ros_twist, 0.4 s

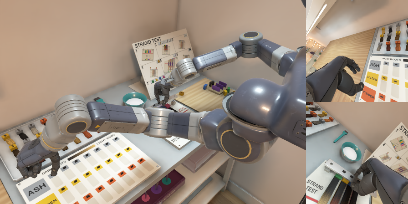R 583 -65 71, 0 -1 -100, 100 -3 0, 8, tips 17 29 124, 17 61 125, 7 45 63, -10 43 56, -22 42 50. L 455 526 171, 0 0 -100, -71 -70 0, 34, tips 15 -23 124, 24 -71 125, 6 -71 125, -10 -40 66, -22 -39 60. Base. Camera -43 627 692, 58 -59 -56, -70 -72 3

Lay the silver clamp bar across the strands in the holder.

right_twist: {linear: {x: 0.001, y: -0.001, z: -0.024}, angular: {x: 0.00, y: 0.00, z: 0.00}}
right_gripper: {position: 0.000}
right_thumb: {thumb_x: 0.000, thumb_y: 0.000, thumb_z: 0.000}
right_index: {index_x: 0.000, index_y: 0.000, index_z: 0.000}
right_middle: {middle_x: 0.000, middle_y: 0.000, middle_z: 0.000}
right_ring: {ring_x: 0.000, ring_y: 0.000, ring_z: 0.000}
right_little: {little_x: 0.000, little_y: 0.000, little_z: 0.000}
left_twist: {linear: {x: 0.000, y: 0.000, z: 0.000}, angular: {x: 0.00, y: 0.00, z: 0.00}}
left_gripper: {position: 0.034}
left_thumb: {thumb_x: 0.000, thumb_y: 0.000, thumb_z: 0.000}
left_index: {index_x: 0.000, index_y: 0.000, index_z: 0.000}
left_middle: {middle_x: 0.000, middle_y: 0.000, middle_z: 0.000}
left_ring: {ring_x: 0.000, ring_y: 0.000, ring_z: 0.000}
left_little: {little_x: 0.000, little_y: 0.000, little_z: 0.000}
cmd_vel: {linear: {x: 0.000, y: 0.000}, angular: {z: 0.000}}
